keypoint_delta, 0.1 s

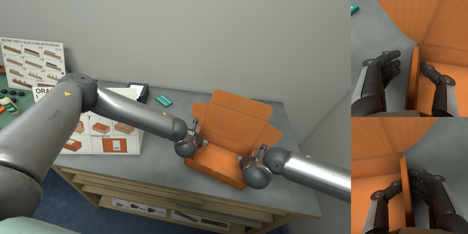R 320 663 358, 33 74 58, 86 1 -51, 5, tips 0 -16 144, 23 6 144, 0 7 144, -23 6 141. L 98 646 476, 26 70 67, 93 1 -38, 41, tips 0 31 145, 23 -28 147, 0 -28 146, -23 -28 147. Base. Camera 689, 0 73 68, 100 -1 0

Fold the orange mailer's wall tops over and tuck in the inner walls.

R497499505506491505498489513t500514494i500496498m500497499r500499503 L503504502496500501505499498t500497501i500500500m500500500r500499500 B500500500
